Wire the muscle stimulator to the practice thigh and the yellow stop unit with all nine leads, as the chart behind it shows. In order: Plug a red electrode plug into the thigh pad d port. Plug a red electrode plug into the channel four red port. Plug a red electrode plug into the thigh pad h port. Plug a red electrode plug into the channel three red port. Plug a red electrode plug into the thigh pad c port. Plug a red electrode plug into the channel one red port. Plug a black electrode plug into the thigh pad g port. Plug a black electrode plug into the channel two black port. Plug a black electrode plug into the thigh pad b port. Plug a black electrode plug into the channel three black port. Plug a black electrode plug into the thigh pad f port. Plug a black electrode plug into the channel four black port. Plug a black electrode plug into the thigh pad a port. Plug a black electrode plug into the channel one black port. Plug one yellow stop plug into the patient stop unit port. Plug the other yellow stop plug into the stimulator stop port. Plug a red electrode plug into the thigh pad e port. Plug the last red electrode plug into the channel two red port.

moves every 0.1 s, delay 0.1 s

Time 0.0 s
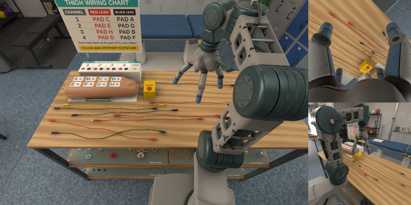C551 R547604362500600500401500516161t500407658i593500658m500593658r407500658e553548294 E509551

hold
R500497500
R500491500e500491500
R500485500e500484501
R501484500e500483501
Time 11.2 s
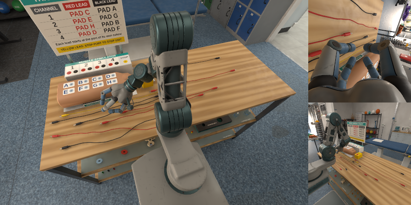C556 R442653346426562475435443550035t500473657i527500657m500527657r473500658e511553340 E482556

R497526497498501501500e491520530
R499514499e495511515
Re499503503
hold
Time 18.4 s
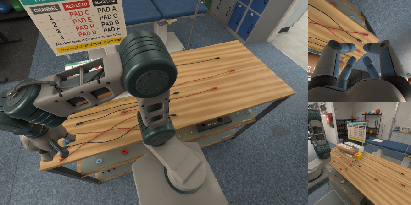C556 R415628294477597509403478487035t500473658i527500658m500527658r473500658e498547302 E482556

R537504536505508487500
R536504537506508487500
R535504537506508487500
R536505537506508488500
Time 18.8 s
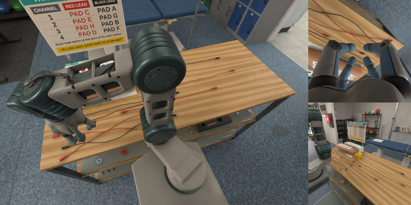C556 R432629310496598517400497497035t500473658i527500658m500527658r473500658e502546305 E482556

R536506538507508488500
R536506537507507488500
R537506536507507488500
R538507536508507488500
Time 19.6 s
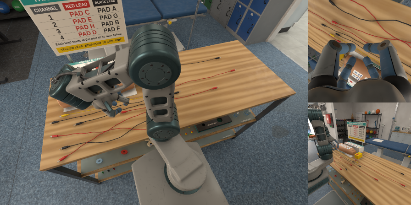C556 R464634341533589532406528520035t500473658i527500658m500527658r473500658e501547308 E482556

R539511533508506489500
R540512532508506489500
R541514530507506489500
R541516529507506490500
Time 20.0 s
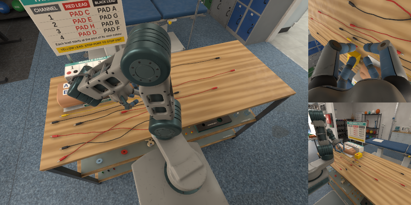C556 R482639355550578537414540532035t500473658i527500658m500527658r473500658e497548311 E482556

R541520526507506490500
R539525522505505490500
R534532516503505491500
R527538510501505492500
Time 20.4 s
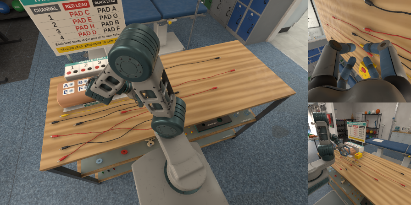C556 R501649367566565537426550544035t500473658i527500658m500527658r473500658e486554320 E482556

R516537505499505494500
R506530502498504497500
R502517501498502499500
hold
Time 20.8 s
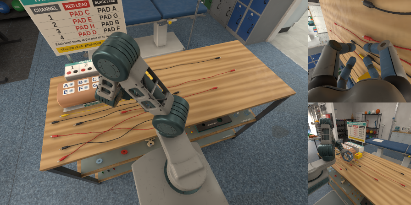C556 R508662369573560532433556549035t500473658i527500658m500527658r473500658e477562326 E482556

hold
hold
hold
R513502496500499500500
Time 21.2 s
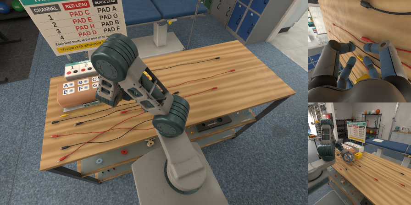C556 R508663369574560531433557548035t500473658i527500658m500527658r473500658e476563327 E482556

R525504492500498500500e515496498
R525507492e517498498
R517509494500499501500e510503500
R508511497e503505501
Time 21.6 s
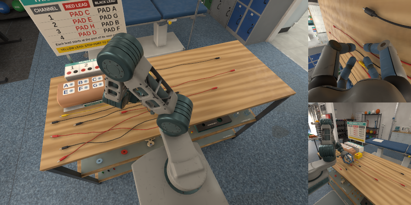C556 R515665367573560533432556547035t500473658i527500658m500527658r473500658e480562327 E482556

R503510499e499508503
R501508500e499506502
R500506500e500506502
R500506500e501506502
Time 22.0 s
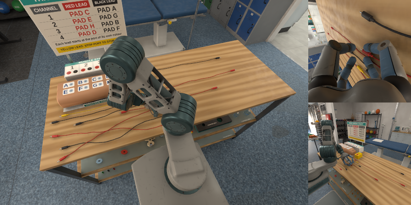C556 R518669366572560533432556547034t500473658i527500658m500526657r473500658e481565327 E482556

R500507500t500505500i495500500m500497501r505500500e500507502
R500509499e497507502
R501509499t500505500i498500501m500499502r505500500e497506502
R502508500t500505500i504500502m500500502r506500500
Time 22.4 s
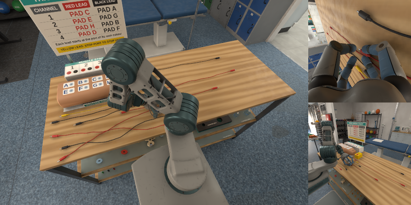C556 R517671366572560534432556547023t500477658i519500656m500519655r476500658e481566328 E482556

R502507500t500503498i500500501m500501500r505500498
Rt500504498i497500500m500498500r507500497
Rt500503498i496500499m500497499
Rm500498500
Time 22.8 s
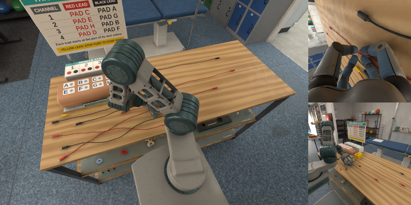C556 R517671366572560534432555547016t500481656i517500655m500517655r482500656e481567328 E482556

Rm500498500
Rt500501500
hold
hold
R502503500i498500500
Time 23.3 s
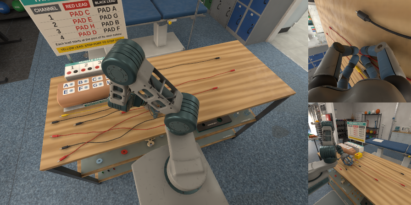C556 R517671366572560534432555547014t500484655i517500655m500516655r485500655e481566328 E482556

R502500500t500499501m500499501r499500501
R502496500i498500500
R502491500
R501486500500500499500t500501500r501500500
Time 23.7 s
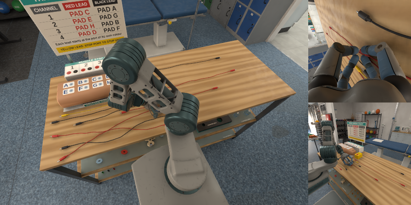C556 R517670366572561533431556547015t500483656i518500657m500517656r485500656e482565327 E482556

R500482500i496500499m500497499e515491495
R500486500e513494496
Rm500496499e505497498
Rt500501500r501500500
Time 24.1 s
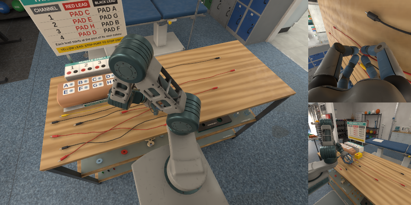C556 R517664366572561533432556547015t500484656i518500657m500518657r485500656e487562326 E482556

Ri496500498
hold
R500501500
R500507500t500497500i499500499m500500499r497500500
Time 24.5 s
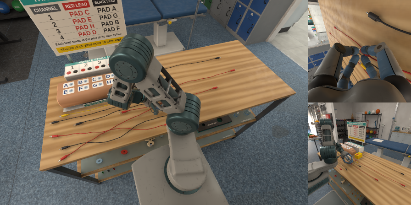C556 R518664366573560533432556547014t500485656i518500657m500517657r486500656e487562325 E482556

R500511500t500491501i505500500m500506500r491500501
R500508500t500489501i509500500m500509500r488500502
R498502501i509500501m500509501r490500502
R489493503i506500501m500505501r494500501
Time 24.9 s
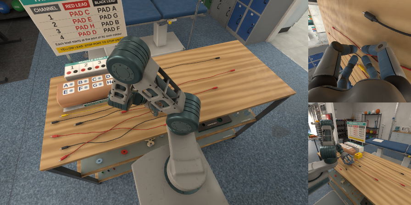C556 R518667366573560533432556547026t500477657i522500657m500522657r479500656e485564326 E482556

R480488505t500498500m500502500
R476490506
R478496506
R487500503
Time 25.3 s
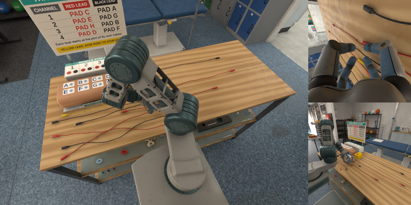C556 R511663368572560533432556547035t500473657i527500658m500527657r473500657e483563326 E482556

R496500501
hold
hold
R515502497500502499500
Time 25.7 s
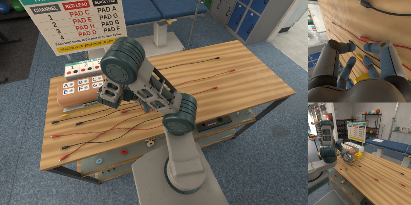C556 R507663369573560533432556547035t500473657i527500658m500527657r473500657e481564326 E482556

R529504495500504499500
R530507495500504500500
R521510496
R511511497
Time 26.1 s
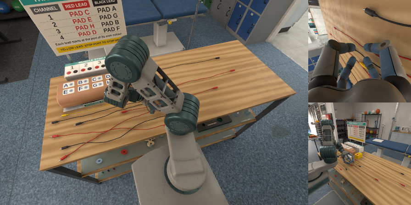C556 R516665367574560530434557550036t500473657i527500658m500527657r473500657e484564327 E482556

R504510499500501500500
R501508500
R500507501
R500506500
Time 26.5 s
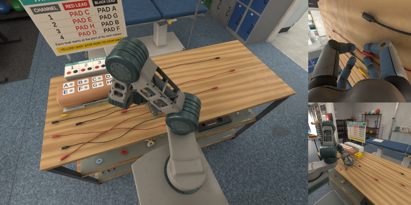C556 R519669366575559529435557550035t500473657i527500658m500527657r473500657e483566329 E482556

R499507500t500504500i496500500m500497501r505500500
R499509501i497500501
R500509501t500504500i498500502m500499502r505500500
Rt500504500i500500502m500506502r505500500
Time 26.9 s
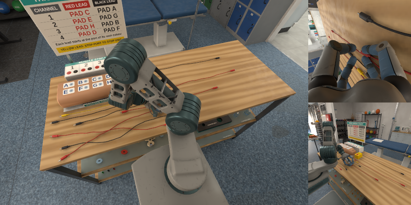C556 R519671366575559529435557551025t500475657i519500655m500519655r476500658e482567330 E482556

R501507501t500504500r504500500
Rt500501500i503500502m500504502r501500500
Rt500502499i498500500m500499501r505500498
Rt500503498i497500499m500497500r506500497
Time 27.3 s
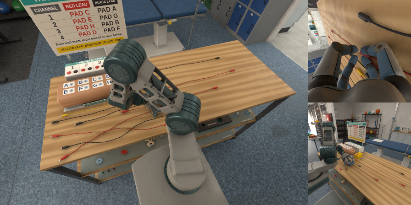C556 R519671367575559529435556551020t500480657i517500655m500518654r481500658e482568330 E482556

hold
Rm500498500
hold
hold
R501503501t500500501i498500500r500500501
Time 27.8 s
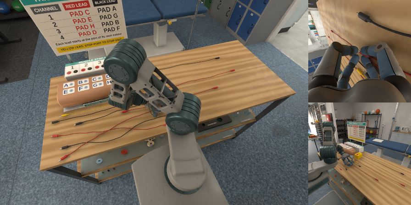C556 R519671367575559530435556551016t500482655i516500655m500517655r486500655e482568330 E482556

R501500501t500499501i499500500m500499501r499500501
R501495501
R501491500i497500499
R501486500t500501500m500497499
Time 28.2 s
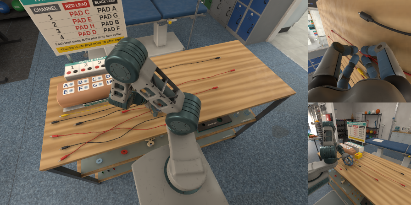C556 R519669366575560529435557550019t500482656i518500656m500519656r486500656e483566329 E482556

R500482500t500501500
R500487500
R500495500
hold
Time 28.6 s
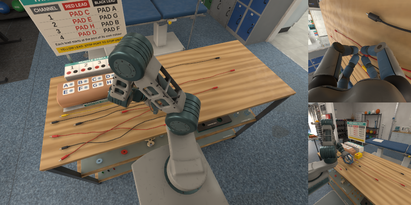C556 R519664366574560529435557550018t500482656i517500656m500519657r486500656e486562328 E482556

R500500500
hold
R500499500
R497488503502500501500
R494472507505501503500
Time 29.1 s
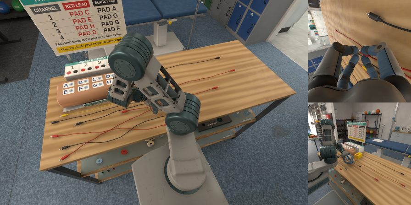C556 R519663366575560530435557551018t500482656i517500656m500519657r486500656e487562327 E482556

R490461510508502506500
R487456511510503508500
R484459510511504510500
R481466509512505512500i497500499
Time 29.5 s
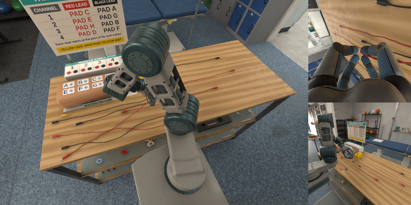C556 R513645371568564535431540560018t500483656i517500656m500519657r486500656e500552322 E482556

R480473508512506513500
R479479508511506513500
R479482507511507513500i496500499m500496499r501500500
R479485507510507514500
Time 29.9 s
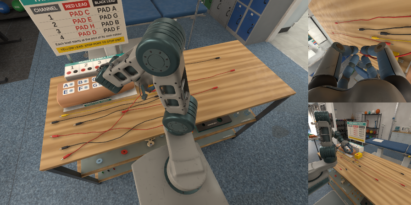C556 R505636374559570540431519570018t500483656i517500656m500519657r486500656e505550320 E482556

R479487506509507514500
R480488505509507514500
R480489504509508515500
R481491504508508515500
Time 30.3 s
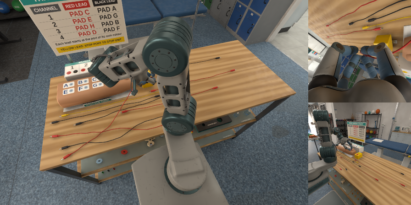C556 R496630377548576544438494578017t500483656i517500657m500519657r486500656e509548318 E482556

R481492505507507515500
R479493506507507515500
R477493508506508515500
R476494509506508516500
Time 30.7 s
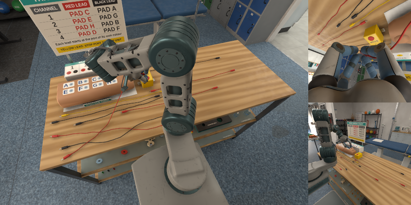C556 R487627379536580547452473583017t500482656i517500657m500519657r486500656e512547317 E482556

R475495510506508516500
R476494510505508516500e502502505
R475495510504508516500
R476496510504509516500
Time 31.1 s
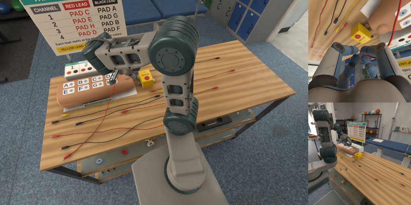C556 R476624384523584550471457586017t500483656i517500657m500519657r486500656e513548318 E482556

R475496510504509516500
R475496510503508516500
R477497510503508517500
R477498510503508517500
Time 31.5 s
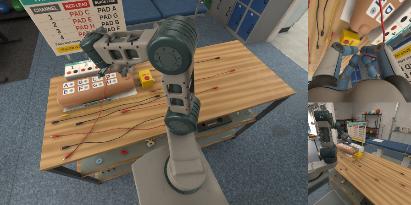C556 R464623388510585552494448586017t500483656i517500657m500519657r486500656e512548319 E482556

R476499509502508516500
R477500509501509516500
R478501509500509517500t500501500i496500498m500496498
R478503509500508517500
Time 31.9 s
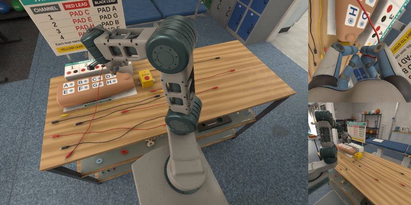C556 R454623392497584554518448583017t500483656i517500657m500519657r486500656e511549321 E482556

R479506509500508517500
R480509509499509517500r501500500
R484515507498508515500
R488522505497507513500
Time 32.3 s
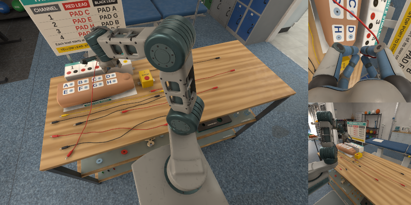C556 R444626396484582554541456580016t500483656i517500657m500519657r487500656e510550323 E482556

R494525503497505510500i496500499m500495499
R499522501497503507500
R501515499498502504500
Rt500501500i495500498m500495498
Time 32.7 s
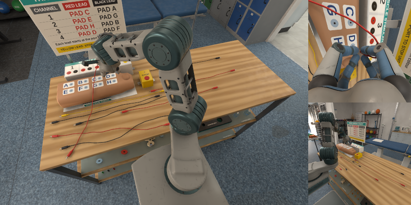C556 R442635397477582552552465578016t500483656i517500657m500519658r487500656e509551326 E482556

Rr501500500
hold
hold
Ri494500498m500494498
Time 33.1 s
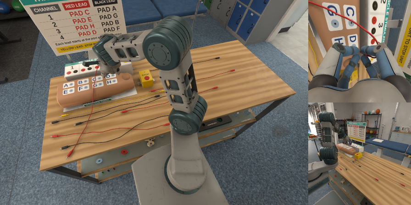C556 R442636397477582552553466578015t500484656i517500657m500518658r488500656e509551326 E482556

hold
Rt500501500
Rr501500500
hold
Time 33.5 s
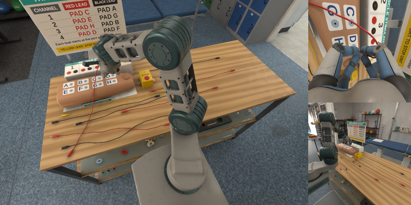C556 R442636397477582552553466578015t500485656i516500658m500518658r488500656e510551326 E482556

hold
hold
hold
hold
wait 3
